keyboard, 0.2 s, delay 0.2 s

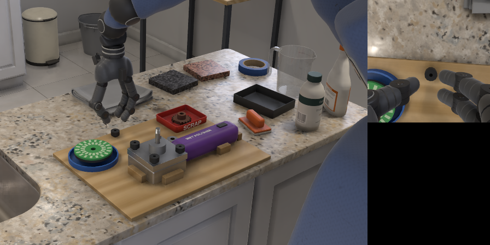R -160 788 1508, 0 100 0, 76 0 65, 27, tips 0 -25 176, 15 24 178, -15 24 178. Base. Camera 1784, 2 47 88, 100 -4 0

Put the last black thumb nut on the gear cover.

> f18 w1
